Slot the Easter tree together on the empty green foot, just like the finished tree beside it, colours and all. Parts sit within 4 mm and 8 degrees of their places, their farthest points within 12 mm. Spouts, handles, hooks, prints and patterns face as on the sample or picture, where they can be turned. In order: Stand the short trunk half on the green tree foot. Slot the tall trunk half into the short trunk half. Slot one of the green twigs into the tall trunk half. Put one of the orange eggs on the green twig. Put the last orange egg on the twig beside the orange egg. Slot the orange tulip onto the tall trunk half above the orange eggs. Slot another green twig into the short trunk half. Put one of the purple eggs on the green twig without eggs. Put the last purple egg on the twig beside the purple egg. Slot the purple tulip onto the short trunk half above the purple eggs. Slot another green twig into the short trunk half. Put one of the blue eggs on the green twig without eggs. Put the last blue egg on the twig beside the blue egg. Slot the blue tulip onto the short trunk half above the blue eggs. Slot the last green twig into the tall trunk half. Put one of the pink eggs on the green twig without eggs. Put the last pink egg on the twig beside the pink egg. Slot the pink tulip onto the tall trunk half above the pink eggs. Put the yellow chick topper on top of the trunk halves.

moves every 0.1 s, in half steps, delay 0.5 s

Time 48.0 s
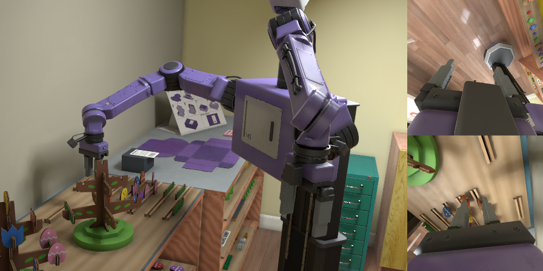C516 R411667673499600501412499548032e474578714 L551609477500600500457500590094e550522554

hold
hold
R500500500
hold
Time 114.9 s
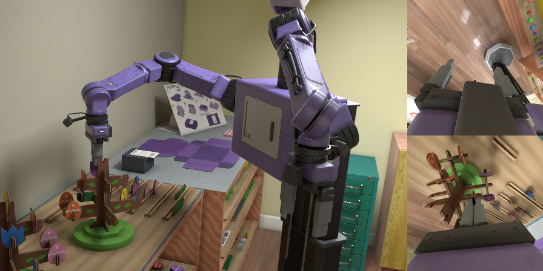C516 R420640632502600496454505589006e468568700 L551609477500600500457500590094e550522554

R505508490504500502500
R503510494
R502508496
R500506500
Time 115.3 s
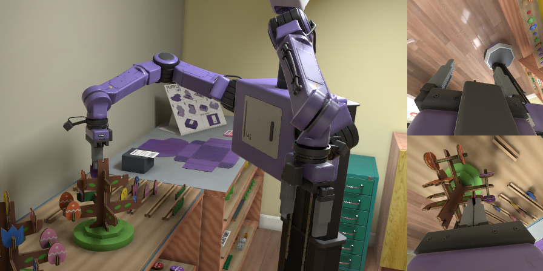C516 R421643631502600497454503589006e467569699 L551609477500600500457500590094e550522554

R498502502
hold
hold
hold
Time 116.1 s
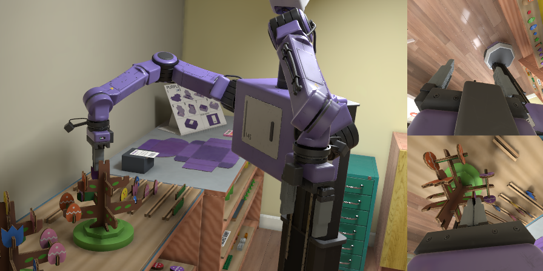C516 R422643629500600500454500589006e466568697 L551609477500600500457500590094e550522554

R500496500
R500484500
R500468502
R507458509500506500500
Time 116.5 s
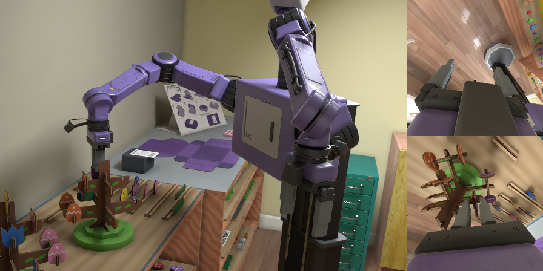C516 R422644629500600500454500589024e466568697 L551609477500600500457500590094e550522554

R518456523502514500508
R541470551504532500500
R561488575506548499500
R574510584508564499500
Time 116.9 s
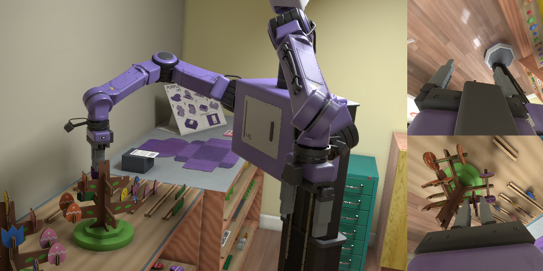C516 R421643630500600500454500589024e467568697 L551609477500600500457500590094e550522554

R575524578510572499500
R572536564512578499500
R569540552512578501500
R566544542512578503500
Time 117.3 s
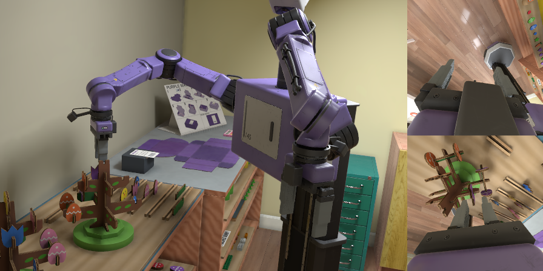C516 R425635634500600501463499593032e470566703 L551609477500600500457500590094e550522554

R564546539512578505500
R563550533512576505500
R561552529512576505500
R558554525513576507500
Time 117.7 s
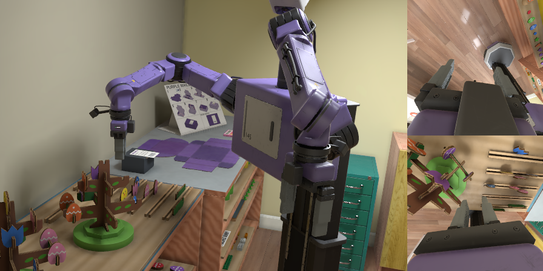C516 R438638648501600506506494600032e478571717 L551609477500600500457500590094e550522554

R558554523513576509500
R560556521513576511500
R562558521513576511500
R564562522513576511500
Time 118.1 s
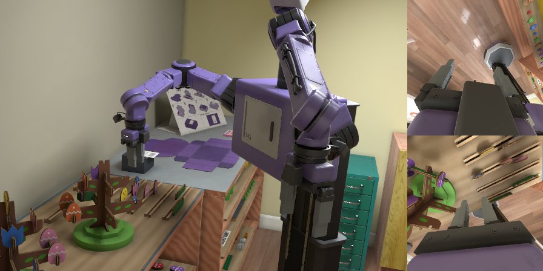C516 R450647656503599512554488583032e484577724 L551609477500600500457500590094e550522554

R568566524513576513500
R573572526513572515500
R575574526513566513500
R566570520509552511500
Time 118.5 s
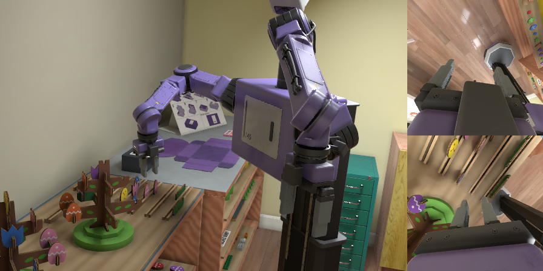C516 R461658661505598518588487546032e487582727 L551609477500600500457500590094e550522554

R550558516507536507500
R527540508502518504500
R510524503
R502512500500502500500
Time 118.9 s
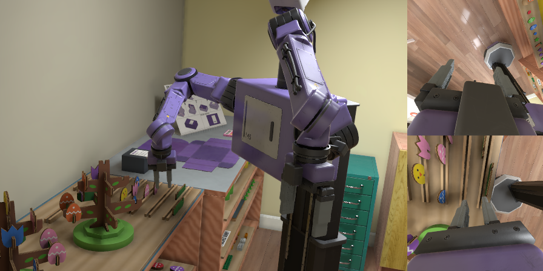C516 R474670665507597524600493498032e488586728 L551609477500600500457500590094e550522554

hold
hold
hold
R498508500
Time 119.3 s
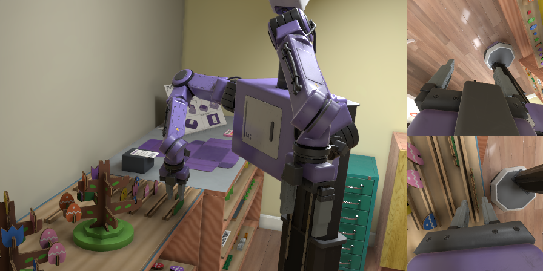C516 R484682669508596527596500472032e486587727 L551609477500600500457500590094e550522554

R498518500
R500530500
R500532500498500502500
R500526500
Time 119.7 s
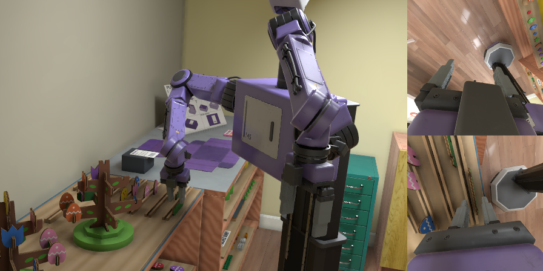C516 R484683669508596527596500471032e485587726 L551609477500600500457500590094e550522554

R500516500
R500506500500500500500
R500502500500500500468e502504502
Re504506502
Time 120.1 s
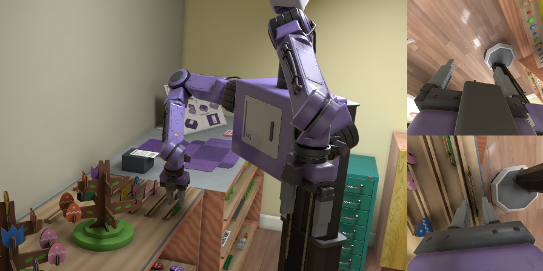C516 R484687669508596527596500471032e483587724 L551609477500600500457500590094e550522554

hold
hold
R500498500
R500486500
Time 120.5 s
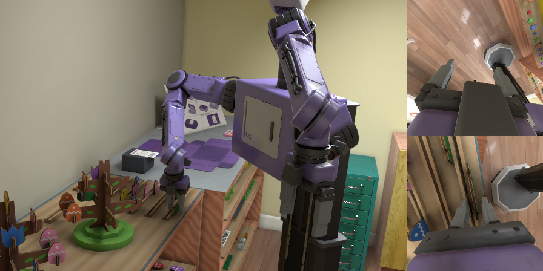C516 R484690669507596526596500471032e481588722 L551609477500600500457500590094e550522554

R500472498
R501456490500494498500
R500448474498488498500
R497448442494474497500
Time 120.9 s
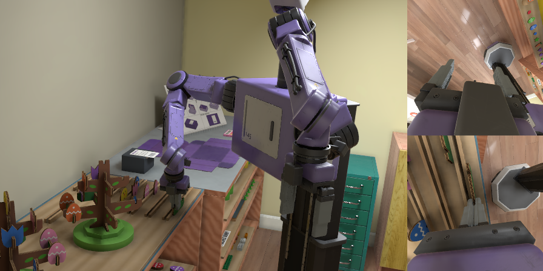C516 R484690668507596526596500471005e482589723 L551609477500600500457500590094e549522554

R494454412492460495500
R493462398490448495500
R493468400488444495500
R494472408488442495500
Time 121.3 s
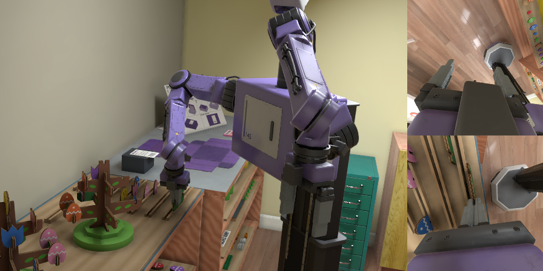C516 R484684667507596526596500474005e484588725 L551609477500600500457500590094e549522554

R495472416488442497500
R495474422488442499500
R495476424490442499500
R494478428492442499500
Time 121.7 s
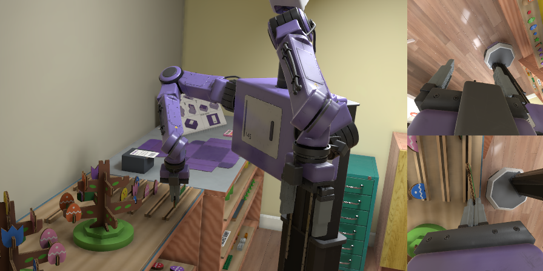C516 R483676652503597522600497500005e475584715 L551609477500600500457500590094e549522554

R494476428492442501500
R494476430492444503500
R496476432492444503500
R494478432494442503500
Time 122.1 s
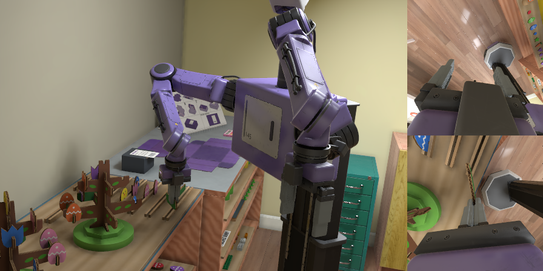C516 R482671636498599515593496538005e466579702 L551609477500600500457500590094e549522554

R492478432494442505500
R488478431495442507500
R484476433497442506500
R480476433497442508500
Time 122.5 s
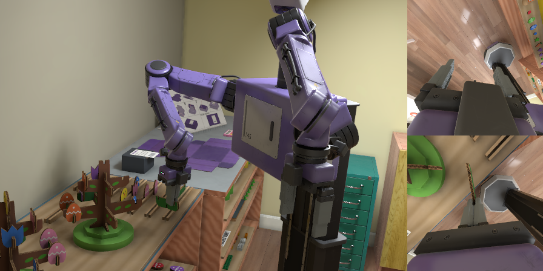C516 R481666622493599509572499569005e462575691 L551609477500600500457500590094e549522554

R472476434499442508500
R460476437499442510500
R445478445499444510500
R428484462501444512500
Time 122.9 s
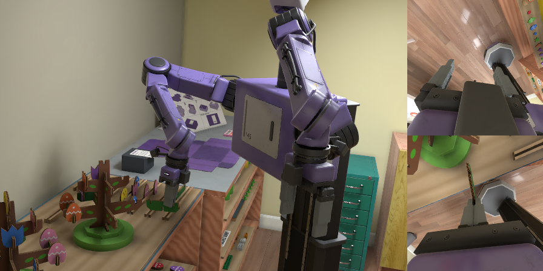C516 R480662609488599502541503591005e461571680 L551609477500600500457500590094e549522554

R412490480501444512500
R401494497501446512500
R398498507501452512500
R413504512501464510500
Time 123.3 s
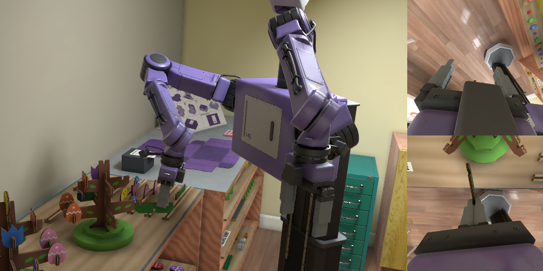C516 R474657597482598496503505600005e461567672 L551609477500600500457500590094e549522554

R435512510501476508500
R464514505500488504500
R486512501
R498508500
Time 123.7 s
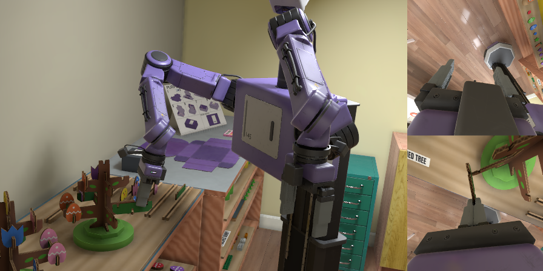C516 R457656593478597490468503595005e462565673 L551609477500600500457500590094e549522554

hold
hold
hold
R502508500502498500500
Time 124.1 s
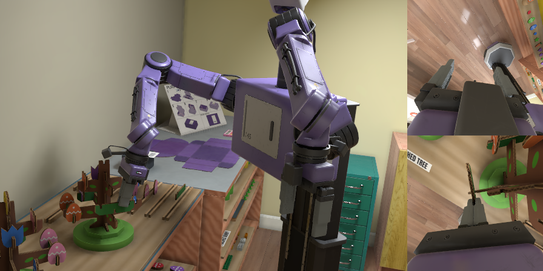C516 R446658595476596487454501589005e461566677 L551609477500600500457500590094e550522554

R504516502
R502520502
R500518500502500500500
R500516500
R502516500
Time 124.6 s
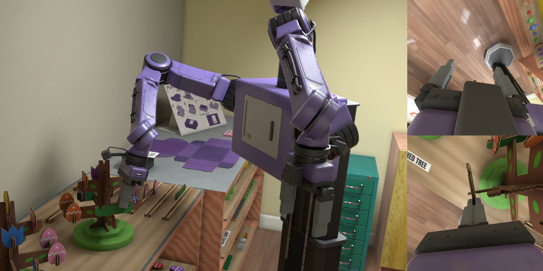C516 R446658595476596487454501589005e461567677 L551609477500600500457500590094e549522554

R500514500
R500512500
R500508502
R500506502
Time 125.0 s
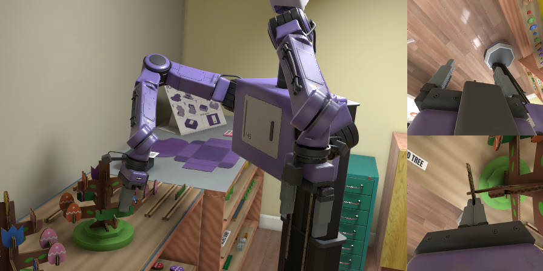C516 R446662595476596488454499589005e461568675 L551609477500600500457500590094e549522554

hold
hold
hold
R500506502
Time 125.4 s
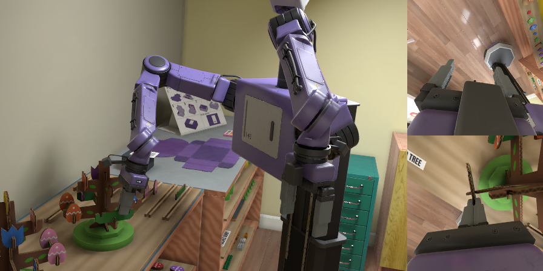C516 R446664595476596488454499589005e460569674 L551609477500600500457500590094e549522554

R500512502502500500500
R500516502
R500516502
R498518502
R498518502
R498514502
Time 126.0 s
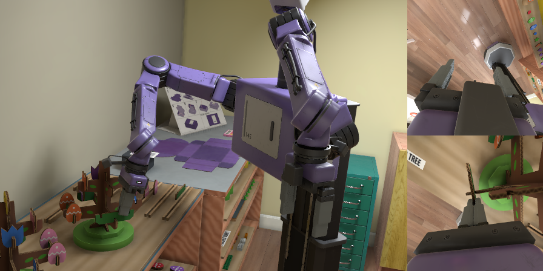C516 R446665595476596488454499589005e460570674 L551609477500600500457500590094e549522554

R498510502
R498508504
hold
R500502502
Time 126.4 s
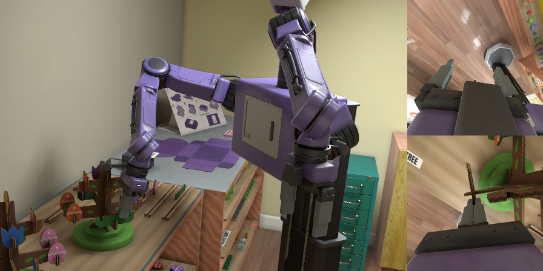C516 R446667595475596489453499588005e460571673 L551609477500600500457500590094e549522554

R500500502
hold
hold
hold
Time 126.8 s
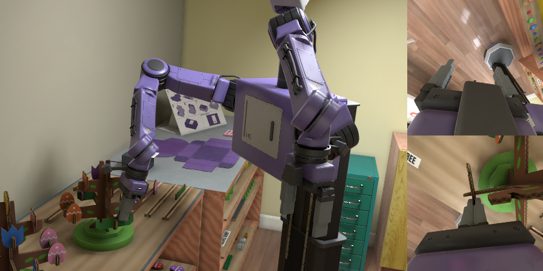C516 R446669595475596488453499588005e460572673 L551609477500600500457500590094e549522554

R500500500502502500513
hold
hold
hold
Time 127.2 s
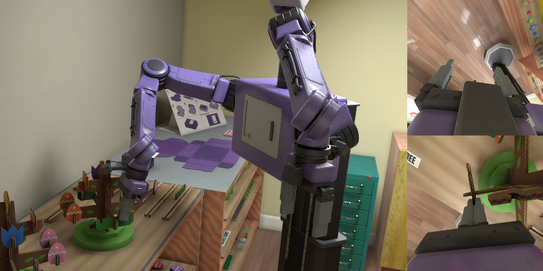C516 R446669595476596488453499588005e460572673 L551609477500600500457500590094e549522554

R500496500
R500484500
R502470502500498500500
R509450509500496500500
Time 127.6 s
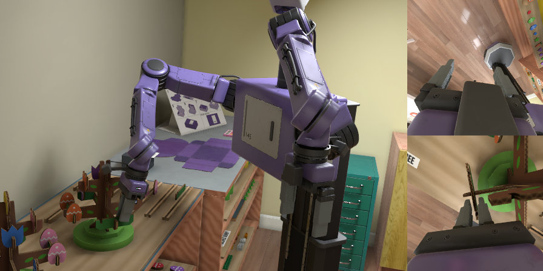C516 R446669595476596489454498589018e460572673 L551609477500600500457500590094e549522554

R520440520502492500514
R546450546506486497500
R569472574510478495500
R575494602511468493500
R565508619513462491500
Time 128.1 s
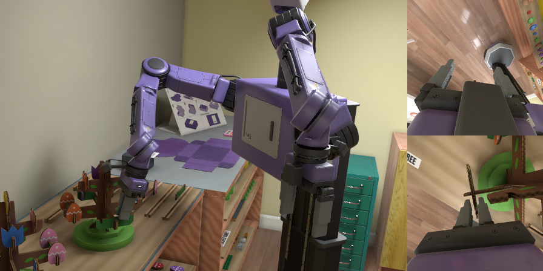C516 R446666595476596489454498589018e460570673 L551609477500600500457500590094e549522554

R539520629515458489500
R516528633515456487500
R489534631515454487500
R473538629513452487500
